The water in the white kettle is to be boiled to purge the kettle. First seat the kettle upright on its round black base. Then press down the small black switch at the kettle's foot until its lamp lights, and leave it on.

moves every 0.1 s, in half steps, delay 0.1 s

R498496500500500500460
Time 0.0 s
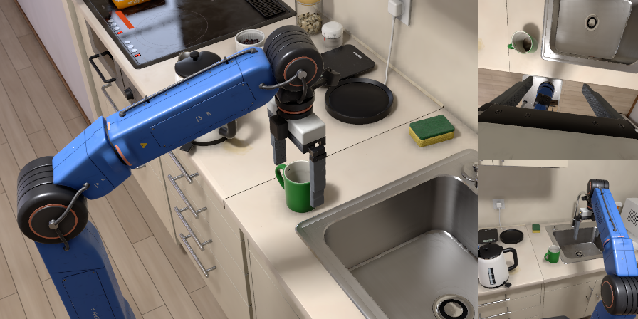C540 R509735508501600500545500411128

R492498515502492500460
R484498536504480500460
R473500563506466497500
R467500584506456497460
R462502597508450497478
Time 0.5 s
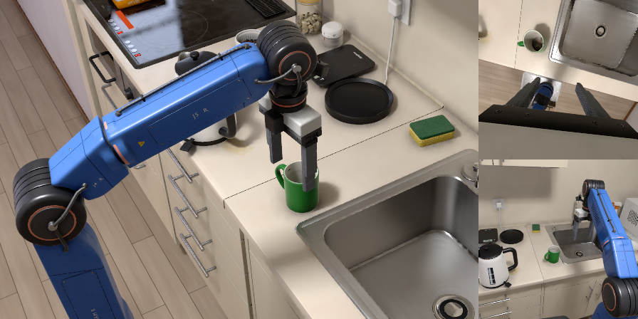C540 R504736519502600503563501422088

R463502601510446499500
R461502603512446499500
R461502603510446499500
R459502603510446499500
R461502601510446499500
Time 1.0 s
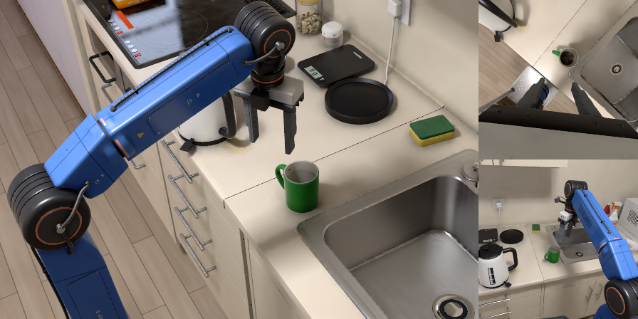C540 R495737545500599510591504459070

R461502601512446499500
R459502601512446499500
R459502601512446499500
R459502601510446499500
R461502601510444499500
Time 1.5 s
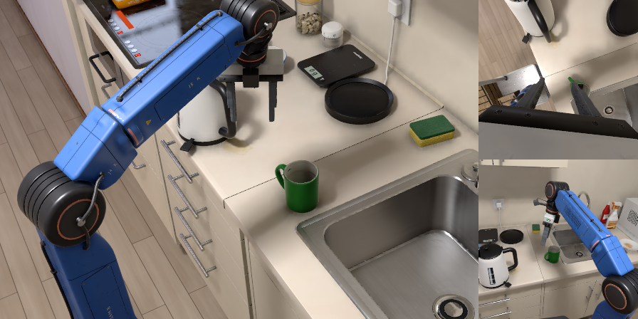C540 R486739570495599516600504506070

R459500601510444499500
R461502599510446499500
R460502595510448499500
R467502580510456501500
R476498559508468501500
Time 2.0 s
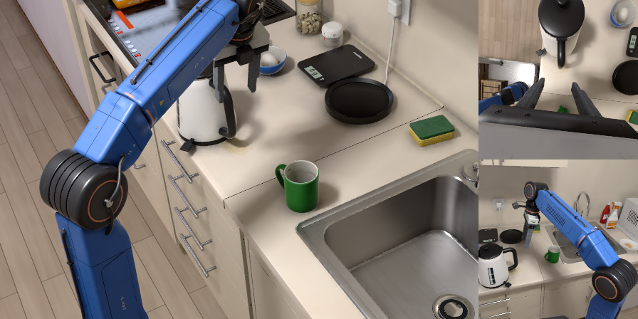C540 R477740593488597519587501550070

R486498534504482502500
R492498515502492500500
hold
hold
R498496500
R498496500
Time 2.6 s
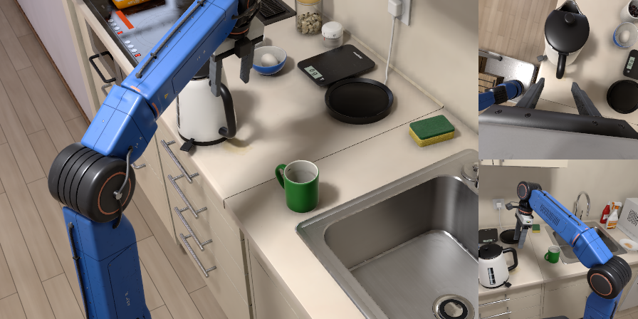C540 R475740598486597520582500557070

hold
R498494498
hold
R496494500
hold
hold
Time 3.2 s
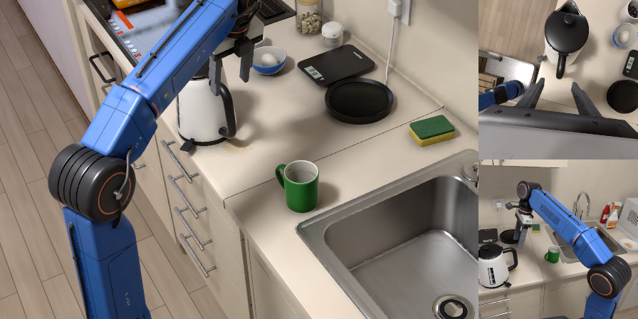C540 R475739598486597520582500557070

R493516507502500502500
R488538515504500502500
R481560526506500503500
R476574535508500503500
R472584539509500505500
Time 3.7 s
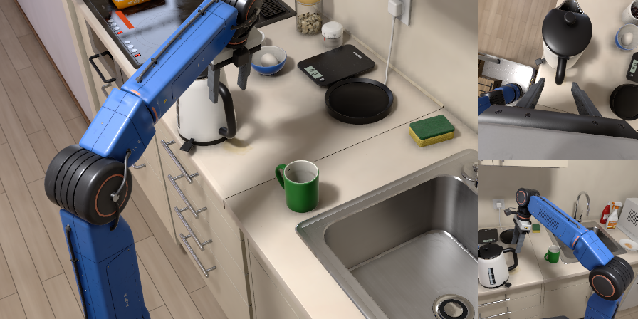C540 R472751603484596524582500557070

R472584537509500505500
R477572533509500505500
R481556524
R486542520
R489530513502500500500
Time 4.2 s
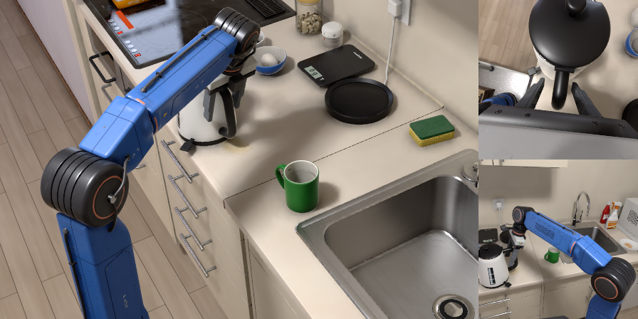C540 R467769611481594528582499557070

R493516507
hold
R498498500
R500496500500500500460
R500496500500500500460
R498496498500500500460
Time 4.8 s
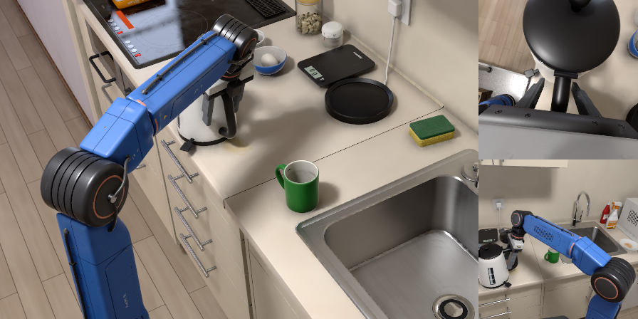C540 R466771612481594529582499557070

hold
R498496498500500500460
R498498500
hold
hold
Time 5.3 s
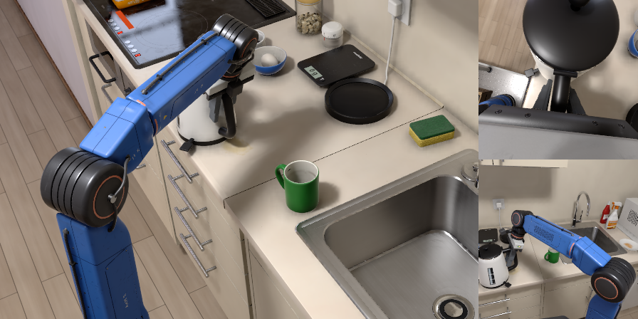C540 R466771612481594529582499557030

hold
hold
hold
hold
R496482502
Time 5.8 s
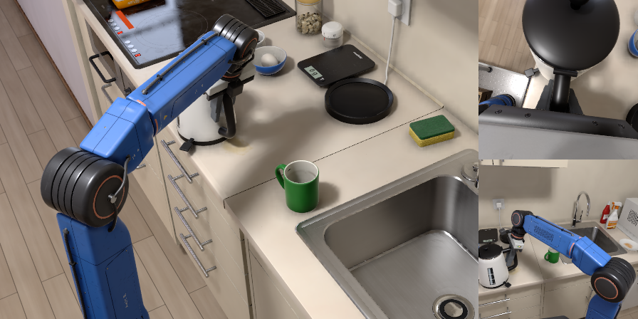C540 R466771612481594529582499557024

R496464502
R496446500
R496436500
R498444500
R500448498
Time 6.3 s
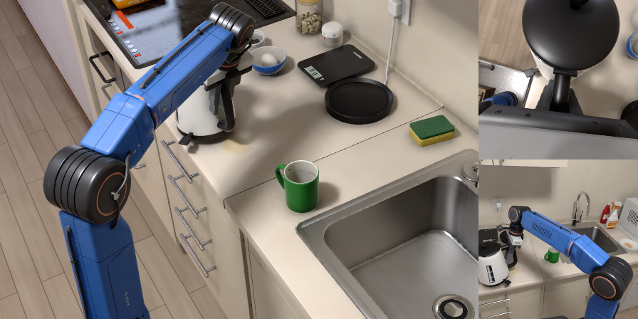C540 R466763612482595526582500557024

hold
hold
R498488500
hold
R500486500509500505500
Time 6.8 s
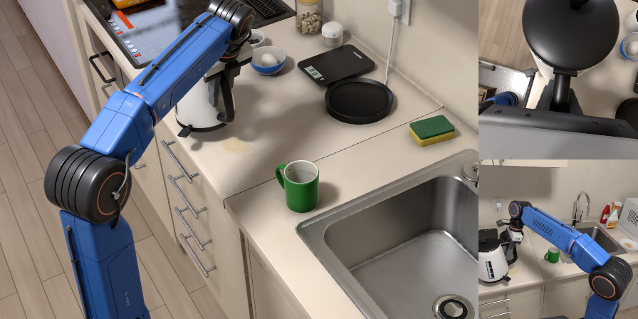C540 R466759612483595527582499557024

R518488502509502507500
R539488506
R563488509506504503500
R580490511
R594488512506506503500
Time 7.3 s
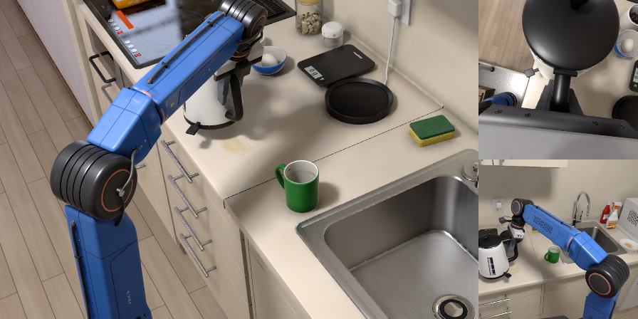C540 R476759613482594529583499555024

R598490513
R600490513504506504500
R598490513506506503500
R600488513506506503500
R598488511506506503500
